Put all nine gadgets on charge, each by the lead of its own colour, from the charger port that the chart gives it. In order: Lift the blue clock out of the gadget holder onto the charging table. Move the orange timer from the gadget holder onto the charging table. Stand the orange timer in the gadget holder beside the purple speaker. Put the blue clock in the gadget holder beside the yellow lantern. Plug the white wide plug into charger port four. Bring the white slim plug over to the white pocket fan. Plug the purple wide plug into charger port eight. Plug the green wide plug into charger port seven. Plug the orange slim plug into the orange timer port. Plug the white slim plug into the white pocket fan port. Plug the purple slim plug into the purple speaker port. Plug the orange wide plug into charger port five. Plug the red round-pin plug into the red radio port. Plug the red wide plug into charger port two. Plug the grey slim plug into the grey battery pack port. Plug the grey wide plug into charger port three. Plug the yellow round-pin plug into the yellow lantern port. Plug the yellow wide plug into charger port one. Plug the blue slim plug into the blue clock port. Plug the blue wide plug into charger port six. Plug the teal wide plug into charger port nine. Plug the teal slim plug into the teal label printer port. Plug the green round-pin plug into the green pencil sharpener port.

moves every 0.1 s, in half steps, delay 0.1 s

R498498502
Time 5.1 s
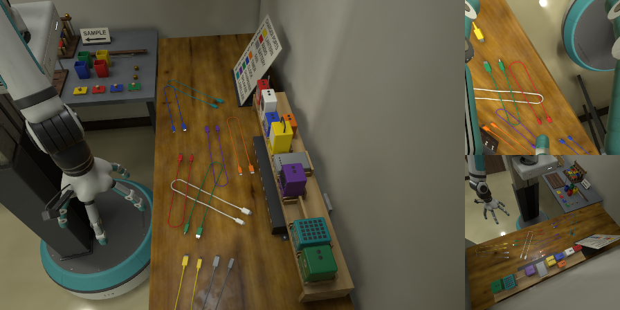C552 R427656340500600500475500597158t500410647i585472647m553573647r447573647l415472647e390510385

B501496499
B505486495
B509473490
B513461486
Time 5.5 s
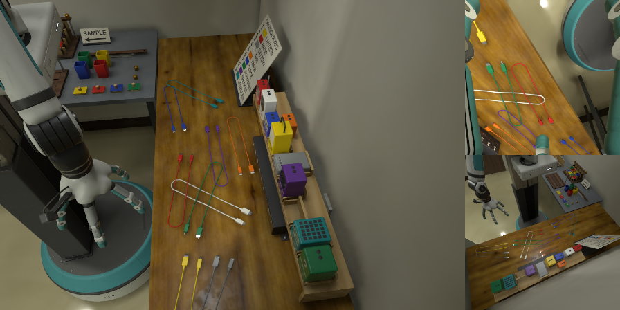C552 R428656335500600500477500597158t500410647i585472647m553573647r447573647l415472647e393510379

R504504492 B515451482
B517445480
B518443479
B518445479
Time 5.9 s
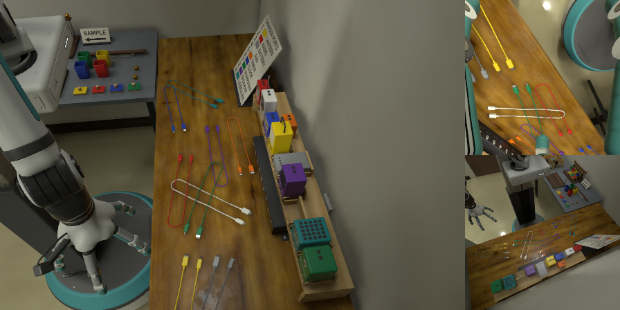C552 R437657305500600500483500599158t500410647i585472647m553573647r447573647l415472647e402510355

B516450481
B513458485
B510469489
B506482493
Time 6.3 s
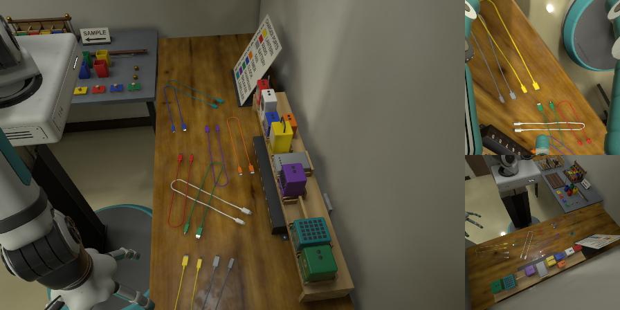C552 R441657287500600500487500599158t500410647i585472647m553573647r447573647l415472647e409510336

hold
hold
hold
hold
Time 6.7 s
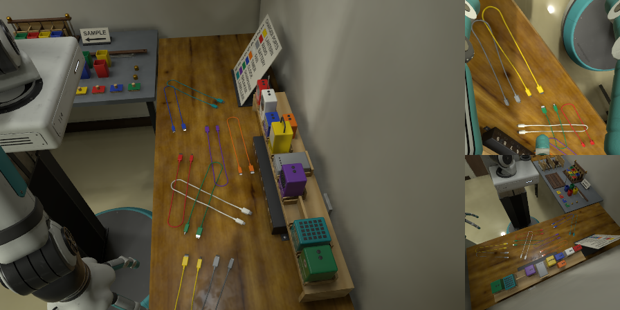C552 R441656286500600500487500599158t500410647i585472647m553573647r447573647l415472647e410510335

hold
hold
hold
hold
